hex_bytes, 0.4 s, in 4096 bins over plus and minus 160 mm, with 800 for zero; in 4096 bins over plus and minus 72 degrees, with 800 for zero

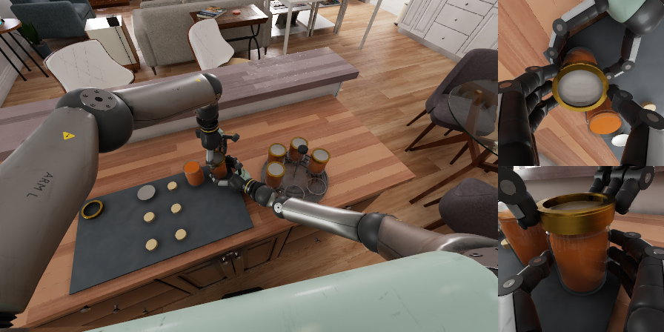R -121 686 494, -78 13 62, 62 0 78, 66, tips 0 -42 145, 23 41 147, 0 41 147, -23 41 147. L -127 618 498, 0 100 -1, -20 -1 -98, 65, tips 0 41 145, 23 -35 146, 0 -42 147, -23 -35 146. Base. Camera 738, 0 80 59, 100 0 0

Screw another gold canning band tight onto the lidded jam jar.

8008008008008008009E68009077B28007577DF8007557DE8007507DE7F780980B7F97F2D8E98E800800800800800800800800800800800800800800800
